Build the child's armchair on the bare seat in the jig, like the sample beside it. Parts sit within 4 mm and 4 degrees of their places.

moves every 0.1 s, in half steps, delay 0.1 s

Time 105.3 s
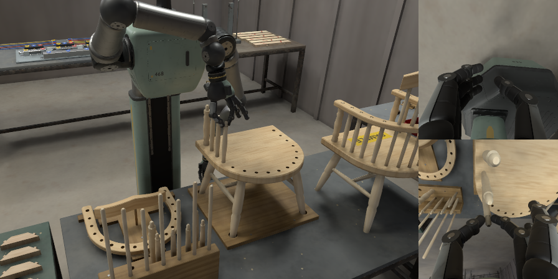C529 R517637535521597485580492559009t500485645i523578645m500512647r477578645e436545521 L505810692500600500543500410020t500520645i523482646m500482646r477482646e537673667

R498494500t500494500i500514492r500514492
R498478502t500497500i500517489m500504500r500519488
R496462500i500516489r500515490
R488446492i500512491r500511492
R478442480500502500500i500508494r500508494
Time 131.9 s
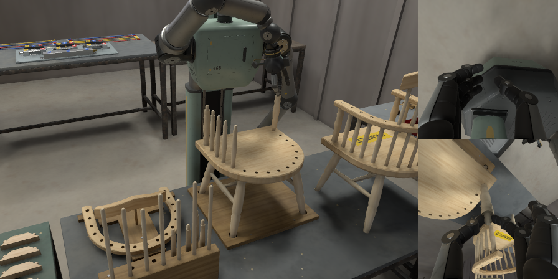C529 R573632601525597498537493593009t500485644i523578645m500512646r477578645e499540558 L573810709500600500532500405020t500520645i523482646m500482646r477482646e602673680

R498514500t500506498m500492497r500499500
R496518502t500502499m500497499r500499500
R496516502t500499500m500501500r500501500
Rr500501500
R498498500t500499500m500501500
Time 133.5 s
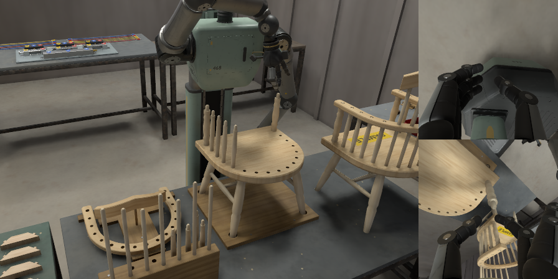C529 R570624597526597497539493592022t500479645i523600632m500519647r477598634e490537557 L573810709500600500532500405020t500520645i523482646m500482646r477482646e602673680

R430500417500516500500t500500501i500502498m500502501
R432500417500516500500i500503497
R432500419500518500500
R432500421498518500500e414512486
R432500421498516500500e414512494
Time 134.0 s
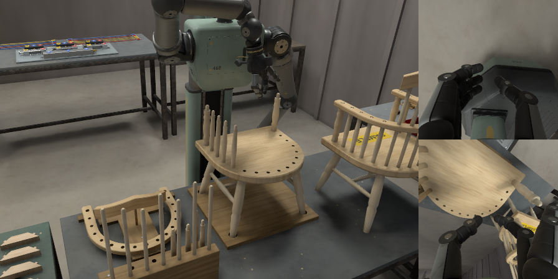C529 R551623572525597493554492584020t500480645i523600631m500518646r477602630e465542547 L573810709500600500532500405020t500520645i523482646m500482646r477482646e602673680

R432498419498516500500
R430498419500516500500
R432498421500516500500
R434500421498518502500e432508515
R434500421498518502500e435496525
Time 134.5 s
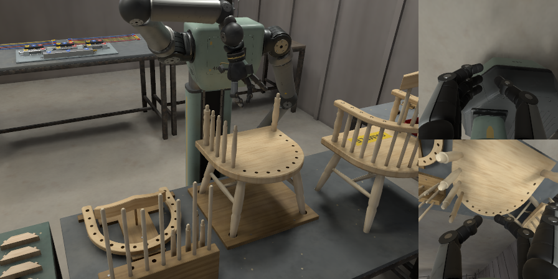C529 R532623549524596489566492575021t500480645i523600631m500518647r477602629e442548545 L573810709500600500532500405020t500520645i523482646m500482646r477482646e602673680

R434498421498518500500e438508519
R432498419500516500500e444518513
R434502419500516500500e454506521
R434506419498518500500e460506519
R436512419498518500500e466518507
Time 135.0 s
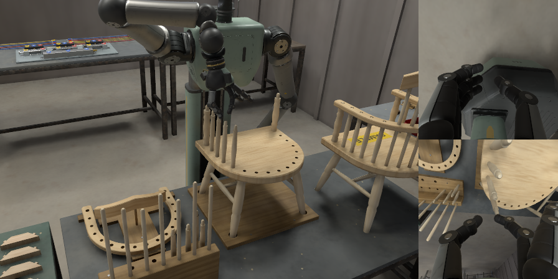C529 R514624526522596486577492563021t500480645i523600631m500518647r477602629e425550551 L573810709500600500532500405020t500520645i523482646m500482646r477482646e602673680

R438524421498516500500e472526499
R440538421498514500500
R449550429498514500500
R455562433498512502500
R465576441498510502500
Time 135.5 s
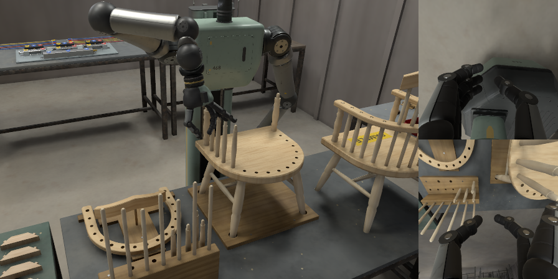C529 R499631505521596482585491552021t500480645i523600631m500518647r477602629e418557551 L573810709500600500532500405020t500520645i523482646m500482646r477482646e602673680

R475586451500508500500
R485592464500506498500
R491600470498504500500
R498600478
R502602484
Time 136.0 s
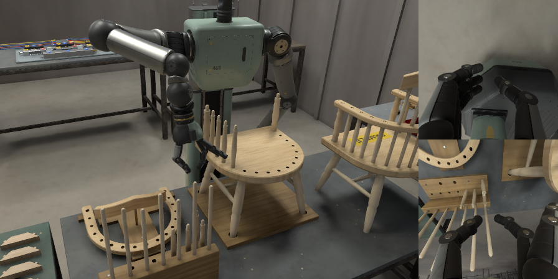C529 R491657490519596481589492545021t500480645i523600631m500518647r477602629e419569544 L573810709500600500532500405020t500520645i523482646m500482646r477482646e602673680

R506596488e518540478
R506588490e520536480
R504564494
R504544496
R502520500
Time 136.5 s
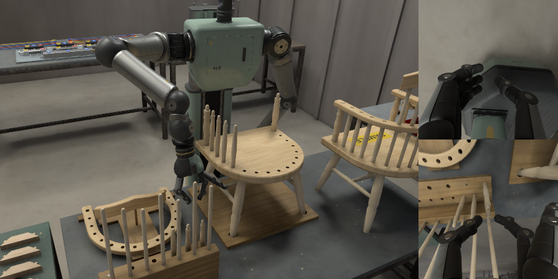C529 R492681486518596480589492545021t500480645i523600631m500518647r477602629e424580539 L573810709500600500532500405020t500520645i523482646m500482646r477482646e602673680

R500504502
hold
hold
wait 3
R502496502
hold
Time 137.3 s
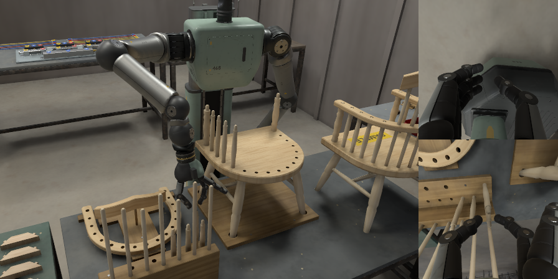C529 R492685486518596480589492545021t500480645i523600631m500518647r477602629e424582538 L573810709500600500532500405020t500520645i523482646m500482646r477482646e602673680

hold
hold
R502510498
R504524496500502498500
R504530496
R504526496t500502500i500503498m500498500
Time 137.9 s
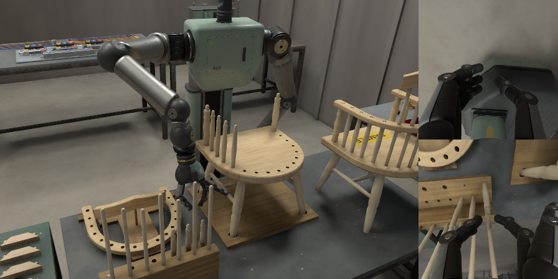C529 R493687485519596480589492544021t500480645i523600631m500518647r477602629e425583537 L573810709500600500532500405020t500520645i523482646m500482646r477482646e602673680

R502524498t500503499i500502498m500496499e502522496
R502520500t500507498i500499500m500491497r500497502e498526498
R500512502t500503500i500501499m500498500r500500499e502512498
Rt500504500m500497501r500501499e504504498
Rt500503501m500499502
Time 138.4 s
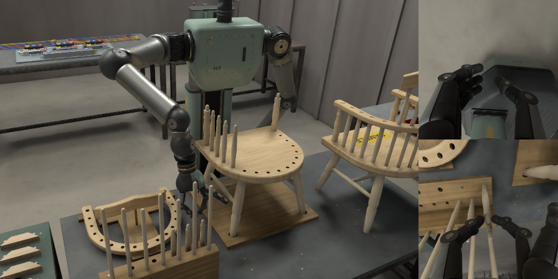C529 R494694484519596480589491544010t500484644i523600631m500513645r477600631e426588536 L573810709500600500532500405020t500520645i523482646m500482646r477482646e602673680

R500498502t500504501i500501499m500497501
Rt500504500m500495500
R500496502t500501499m500496498
R500482502t500504498i500497502m500491496r500497503
R500462502t500507496i500494505m500487494r500494505
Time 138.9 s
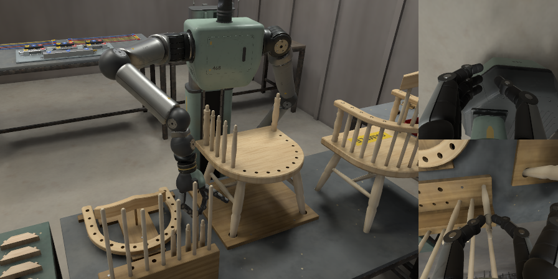C529 R494693484519596480589491544008t500486645i523602629m500512647r477603629e426589536 L573810709500600500532500405020t500520645i523482646m500482646r477482646e602673680

R498440502t500508496i500494505r500494505
R496426506t500509497i500494505m500488495r500494505
R498410508i500494505r500494505
R498400508t500508497i500493505r500494505e490448516
R496394508i500493504m500487495r500493505
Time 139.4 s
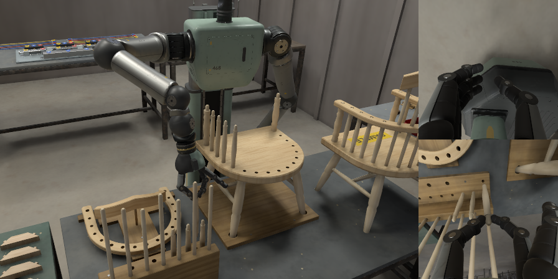C529 R493674485519596480589491544006t500487645i523594636m500511646r477595636e422581539 L573810709500600500532500405020t500520645i523482646m500482646r477482646e602673680

R496392510i500493504
R496396510i500493504
R500392508i500493504r500497502
R508396512502498500500i500493504e506454514
R520398518502494500500i500493503e514450512
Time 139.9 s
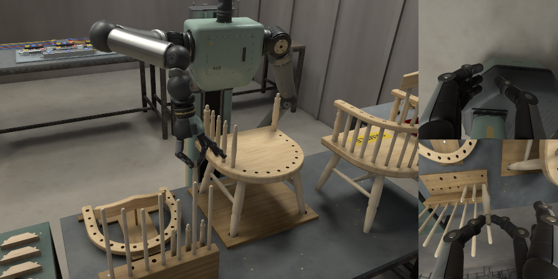C529 R492645488520596480589491544006t500487645i523584642m500511647r477588640e419569544 L573810709500600500532500405020t500520645i523482646m500482646r477482646e602673680

R539412529500488502500e526444511
R559428537500484502500e538442509
R575450543500480500500e544456501
R585470548500478500500e548470493
R591486548500476500500e554480487
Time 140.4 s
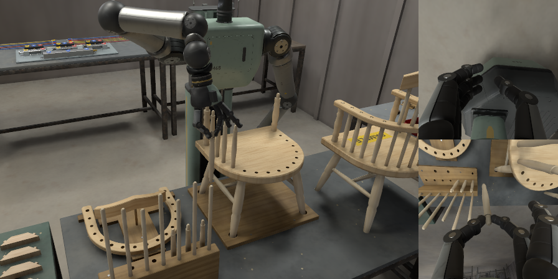C529 R507625497522596483582492557006t500487645i523578645m500511647r477587641e427555547 L573810709500600500532500405020t500520645i523482646m500482646r477482646e602673680

R593496548500474500500e558486485
R593498552500476498500e558488485
R591498558500476498500e560488487
R583498562500478500500e558490491
R579498568500480500500e556490495
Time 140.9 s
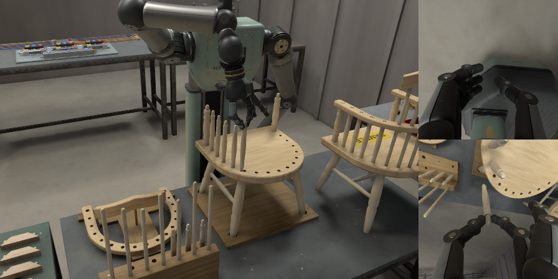C529 R533624511525596488567492574006t500487645i523578645m500511647r477587641e443550543 L573810709500600500532500405020t500520645i523482646m500482646r477482646e602673680

R573500575500484498500e552490497
R566500579500486498500e548490499
R560498583500488498500e550490501
R556498589500490500500e552490505
R554498591500490500500e554490507
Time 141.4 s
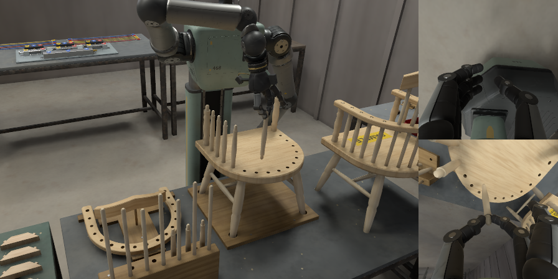C529 R552625533526596492556492582006t500487645i523578645m500511647r477587641e457547543 L573810709500600500532500405020t500520645i523482646m500482646r477482646e602673680

R554498589502490500500e556490509
R554500589502490498500e560488511
R554500589500490498500
R552498589500490500500
R552498589500490500500
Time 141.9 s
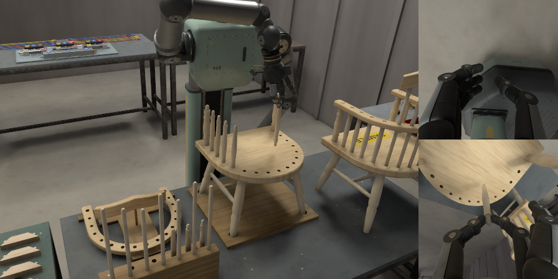C529 R567625558527596494548492587006t500487645i523578645m500511647r477587641e474544546 L573810709500600500532500405020t500520645i523482646m500482646r477482646e602673680

R554500591500490498500
R552500589500490498500
R552498589500490500500
R550498587500490500500e567492543
R543500573500492498500e553494537
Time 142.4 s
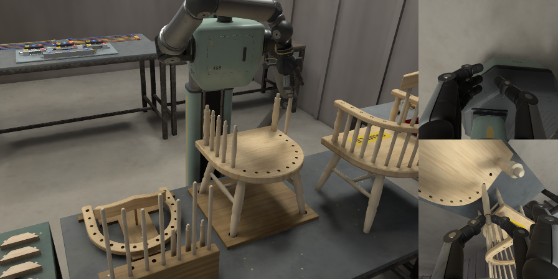C529 R583625582527596497540492591006t500487645i523578645m500511647r477587641e494542554 L573810709500600500532500405020t500520645i523482646m500482646r477482646e602673680

R527498549500494498500e536498525
R512498524e518500512
hold
hold
hold
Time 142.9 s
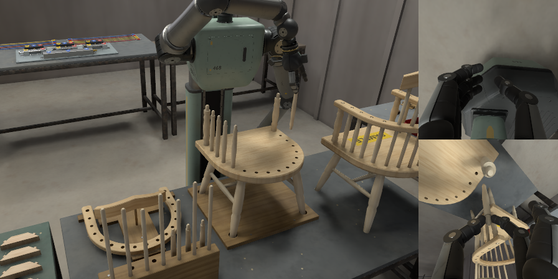C529 R588625591528596498536492593006t500487645i523578645m500511647r477587641e502541560 L573810709500600500532500405020t500520645i523482646m500482646r477482646e602673680

hold
hold
hold
R494498500
hold
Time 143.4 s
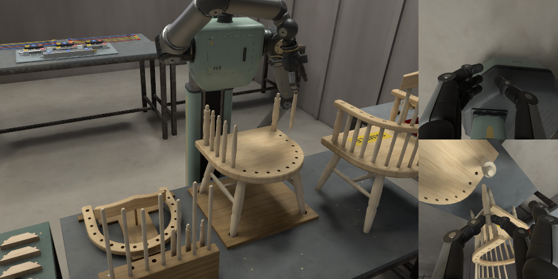C529 R588625591528596498536492593006t500487645i523578645m500511647r477587641e502541560 L573810709500600500532500405020t500520645i523482646m500482646r477482646e602673680

hold
R498498502
hold
R490500500
R476504498
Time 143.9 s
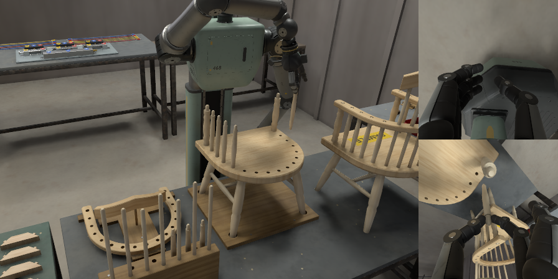C529 R588625591528596498536492593006t500487645i523578645m500511647r477587641e502541560 L573810709500600500532500405020t500520645i523482646m500482646r477482646e602673680

R464506495
R456508493502500502500
R460510495
R476514500
R490516502
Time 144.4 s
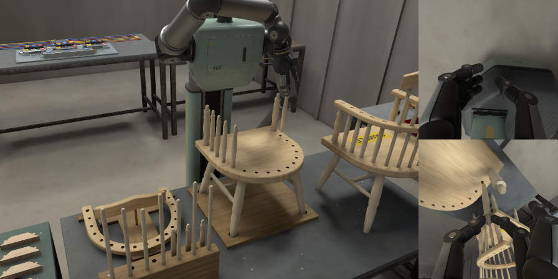C529 R579628590527596499537491593006t500487645i523578645m500511647r477587641e496542555 L573810709500600500532500405020t500520645i523482646m500482646r477482646e602673680

R496518502
R498518500
R496516500
R496512502
hold
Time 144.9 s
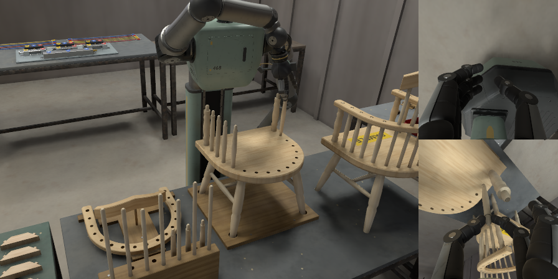C529 R578633589527596499537491593006t500487645i523578645m500511647r477587641e497545554 L573810709500600500532500405020t500520645i523482646m500482646r477482646e602673680

hold
hold
R498504500
R498512500t500506497m500491496
R498516502t500502499m500497499
R498512502t500499500m500501500
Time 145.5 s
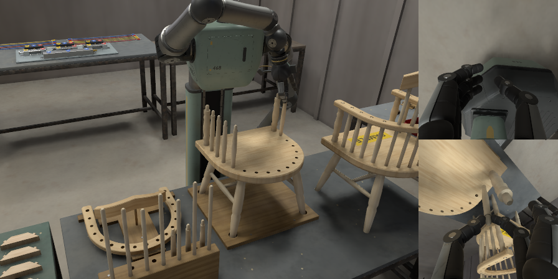C529 R578635589527596499537491593006t500487645i523578645m500511647r477587641e498546553 L573810709500600500532500405020t500520645i523482646m500482646r477482646e602673680

hold
Rt500499500m500501500
Rt500499500
Rt500496500i500502499m500503500r500501499
Rt500493500i500509496m500506500r500506496
R498494502i500516491m500505500r500509494
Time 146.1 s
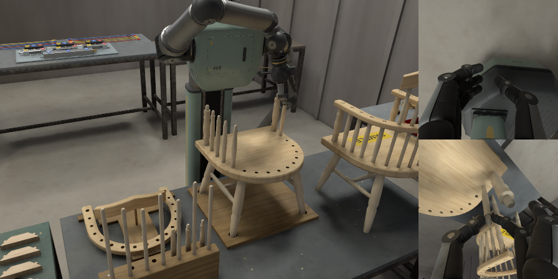C529 R578637589527596499537491593011t500485645i523578645m500514647r477587641e498547553 L573810709500600500532500405020t500520645i523482646m500482646r477482646e602673680

R496478502t500496500r500509493e492484508
R496460500i500513491
R490446492i500509493r500504497
R480444480500504500500i500507495
R461460453500510500500i500505497r500506496
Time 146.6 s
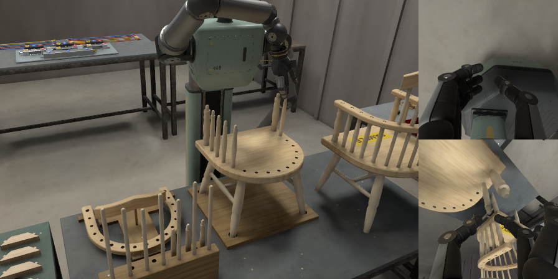C529 R577627588527596498537491593021t500480645i523597633m500519647r477594636e495543554 L573810709500600500532500405020t500520645i523482646m500482646r477482646e602673680

R441486431500514500500i500503498
R432498419500516500500i500502498r500504496e421504470
R430500419500518500500
R432500421498518500500r500504496
R434500421498516500500r500502498
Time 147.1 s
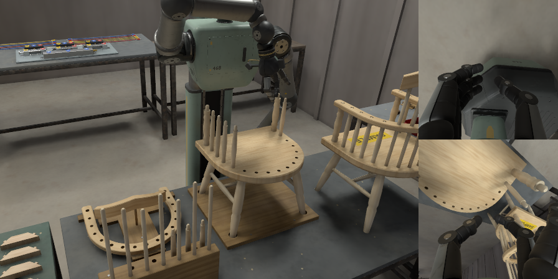C529 R561624568527596495550491586021t500480645i523601630m500519647r477597634e475542547 L573810709500600500532500405020t500520645i523482646m500482646r477482646e602673680

R432500417500516502500
R432498421500516502500i500501500e424510493
R432498421500518500500e426510499
R430498419498518500500e428514499
R430500419498516500500e434518501
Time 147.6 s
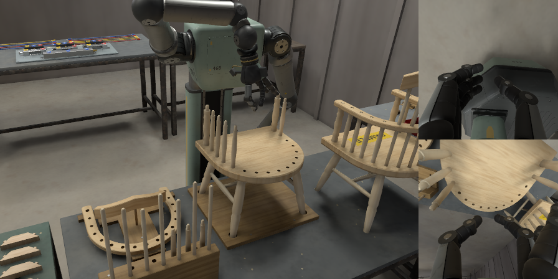C529 R543624545525596491563491577021t500480645i523603629m500519647r477595635e453546544 L573810709500600500532500405020t500520645i523482646m500482646r477482646e602673680

R434500419500516500500e440516503
R432500417500518502500
R432500419500518502500e452506513
R434500421498516500500e456498519
R434498421498516500500e462502513
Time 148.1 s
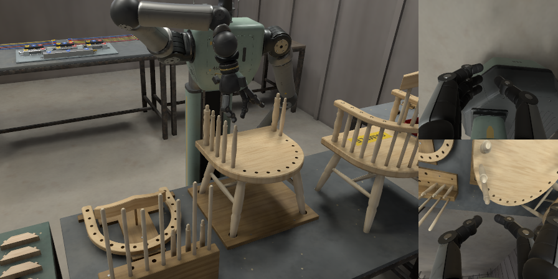C529 R525625522523596487574491566021t500480645i523603629m500519647r477595635e437550545 L573810709500600500532500405020t500520645i523482646m500482646r477482646e602673680

R434504419498518500500e468512505
R436514419500516500500e474520499
R438526419500516502500e480524496
R444536423498516502500e486526492
R451550431498514500500e490530488
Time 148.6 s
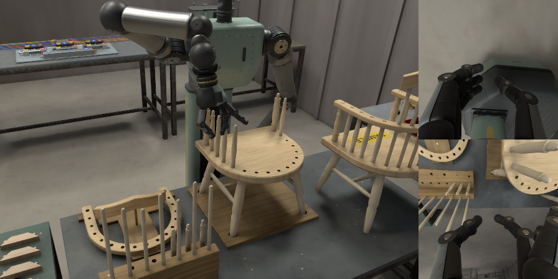C529 R509628501521596484583491555021t500480645i523603629m500519647r477595635e428554546 L573810709500600500532500405020t500520645i523482646m500482646r477482646e602673680

R457562435498512500500e492540482
R465576443498510500500
R473588451498508500500
R483596462498506500500
R491600470
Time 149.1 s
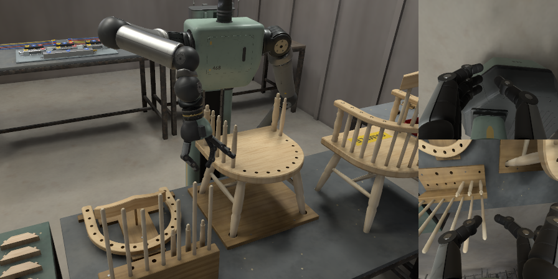C529 R497650482519596481589491546021t500480645i523603629m500519647r477595635e427565541 L573810709500600500532500405020t500520645i523482646m500482646r477482646e602673680

R498602478500502500500
R504600486e518544480
R506594490e520540482
R504586490498500500500e518542484
R504568494
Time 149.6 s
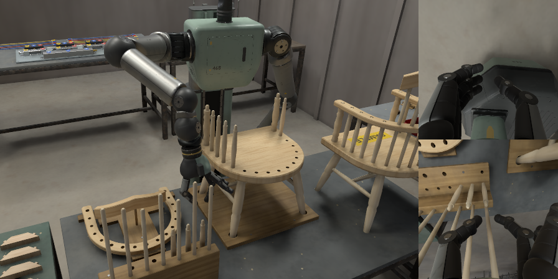C529 R498677476518597481589491544021t500480645i523603629m500519647r477595635e432578536 L573810709500600500532500405020t500520645i523482646m500482646r477482646e602673680

R502544496
R502520500
hold
hold
hold
hold
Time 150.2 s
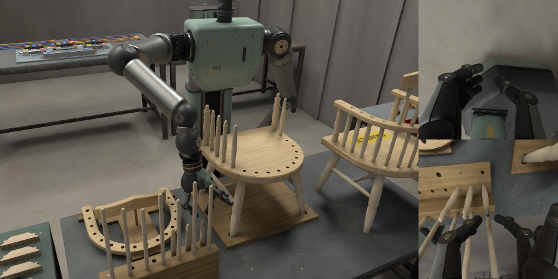C529 R498686475519596481589492544021t500480645i523603629m500519647r477595635e434584534 L573810709500600500532500405020t500520645i523482646m500482646r477482646e602673680

hold
R500498500
R502498500
R502498502
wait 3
R500508498
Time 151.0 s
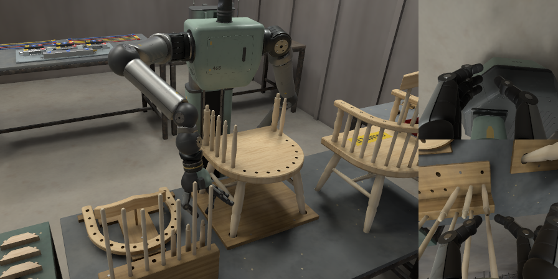C529 R498686475519596481589492544021t500480645i523603629m500519647r477595635e434584534 L573810709500600500532500405020t500520645i523482646m500482646r477482646e602673680

R502518494
R502524494498500500500
R502524494t500502500m500498500r500507494
R500520498t500502499m500496498
R500516500t500505498i500497502m500491497r500504496
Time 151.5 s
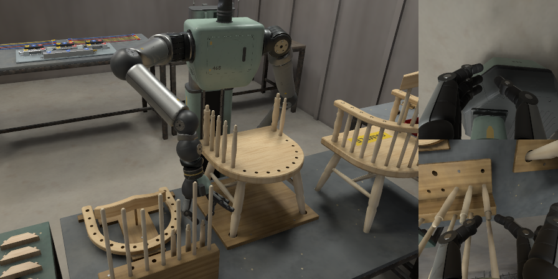C529 R499691473518596480589492544021t500480645i523603629m500518647r477596635e436587533 L573810709500600500532500405020t500520645i523482646m500482646r477482646e602673680

R500510502t500502500i500499500m500497500r500505496
R500504502t500503501i500501499m500497501
Rt500502501i500502498m500498501
Rt500504501m500496501
Rt500505500m500495500
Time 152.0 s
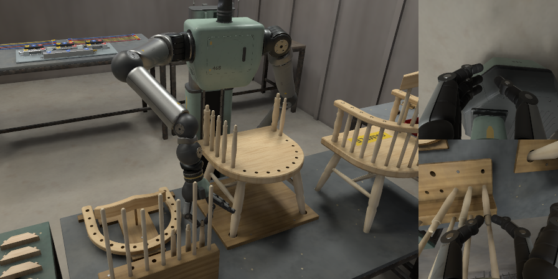C529 R499694473519596480589492544011t500484645i523602629m500512646r477601631e437589532 L573810709500600500532500405020t500520645i523482646m500482646r477482646e602673680

R500494502t500505500m500495500
R500480502t500502499i500500501m500496498
R500462502t500505498i500498502m500491496r500499500
R500444504t500508496i500495504m500487493r500496504e494466506
R498428506i500494505r500493506
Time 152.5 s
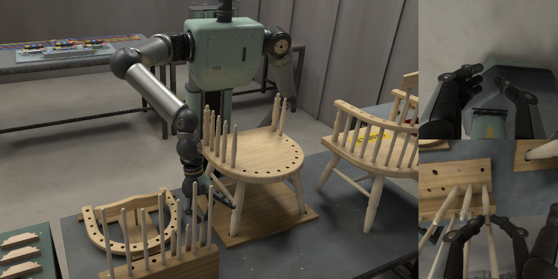C529 R499688473519596480589492544007t500486645i523602630m500510647r477600632e436587533 L573810709500600500532500405020t500520645i523482646m500482646r477482646e602673680

R496410506t500509496i500494505m500487494r500493505
R496400508i500494505r500494505
R496396510i500494505r500495504
R496396510i500493505r500494504e490450518
R496394508i500493504r500496502e494446520
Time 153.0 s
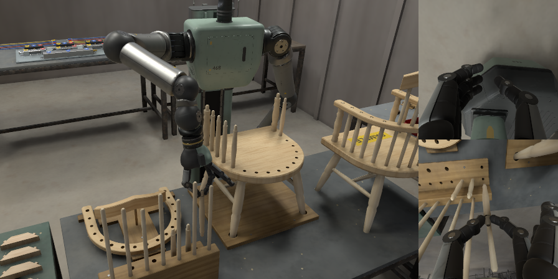C529 R498662475519596480589492544005t500486645i523593637m500510646r477591638e431575537 L573810709500600500532500405020t500520645i523482646m500482646r477482646e602673680

R498396510i500493504r500499501e498452518
R506396516502498500500i500494504e502452518
R514400522500494500500i500493504e506452518
R529410533500490500500e514456514
R547424547500486500500i500498501e520462510
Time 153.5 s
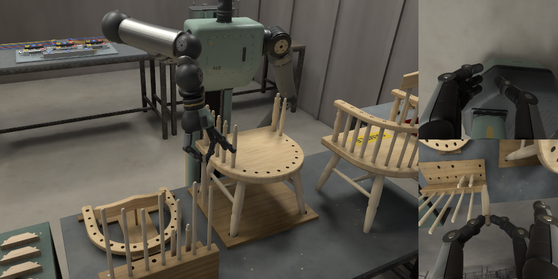C529 R499637478520596480588492546005t500486645i523584642m500510646r477587641e430561542 L573810709500600500532500405020t500520645i523482646m500482646r477482646e602673680

R563446557500482500500i500498500r500501499e524470506
R571468563500478500500e530476503
R577484568502478500500
R579494568502476500500i500498501
R579498568500476500500
